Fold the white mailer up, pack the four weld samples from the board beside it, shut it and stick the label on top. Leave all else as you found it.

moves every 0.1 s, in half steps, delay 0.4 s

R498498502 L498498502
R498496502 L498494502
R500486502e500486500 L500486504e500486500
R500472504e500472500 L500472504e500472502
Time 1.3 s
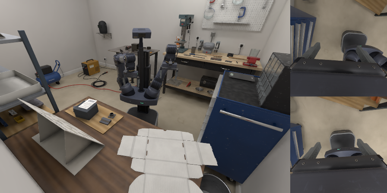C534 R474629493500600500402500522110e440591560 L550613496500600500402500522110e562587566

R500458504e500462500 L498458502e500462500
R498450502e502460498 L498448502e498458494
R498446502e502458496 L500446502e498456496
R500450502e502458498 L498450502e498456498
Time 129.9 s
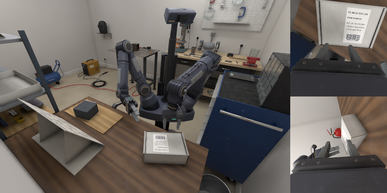C534 R494627390550520416496598521050e466551484 L544629375499600492400499504060e599553436

L528494506
hold
L502498502
hold
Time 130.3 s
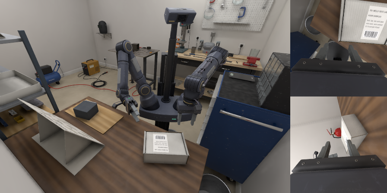C534 R494627390550520416496598521050e466551484 L561625378499600492400499504060e609550444

hold
hold
hold
hold
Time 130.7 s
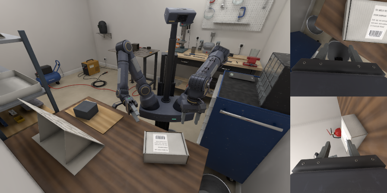C534 R494627390550520416496598521050e466551484 L563625379499600492400500504060e610550444

hold
hold
hold
hold
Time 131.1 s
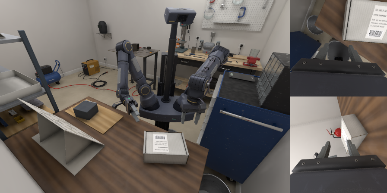C534 R494627390550520416496598521050e466551484 L563625379500600492400500504060e610550444

hold
hold
hold
hold
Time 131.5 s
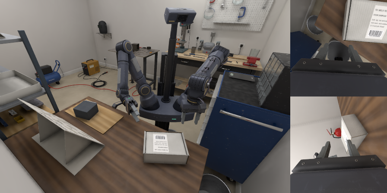C534 R494627390550520416496598521050e466551484 L563625379500600492400500504060e610550444

done
